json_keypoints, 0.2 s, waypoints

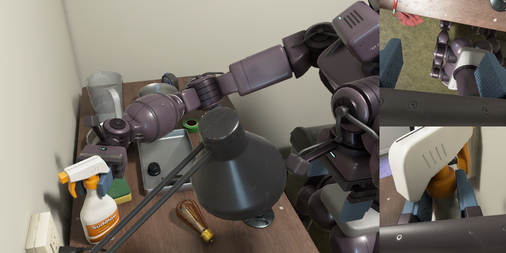R 922 76 159, 31 95 0, 95 -31 0, 32. L 503 265 248, 0 0 -100, 0 -100 0, 94. Camera 827 612 681, -17 -79 -59, -98 21 0
{"right": {"points": [884.5, -38.1, 158.7, 896.8, 84.1, 158.8, 946.5, 67.9, 158.9]}, "left": {"points": [502.4, 265.1, 367.8, 502.6, 207.9, 247.9, 502.5, 321.9, 247.7]}}

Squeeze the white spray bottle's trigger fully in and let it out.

{"right": {"points": [857.6, -30.1, 160.8, 904.1, 80.9, 160.9, 922.1, 71.5, 160.7]}, "left": {"points": [502.1, 264.9, 367.8, 502.3, 207.7, 247.9, 502.2, 321.7, 247.7]}}
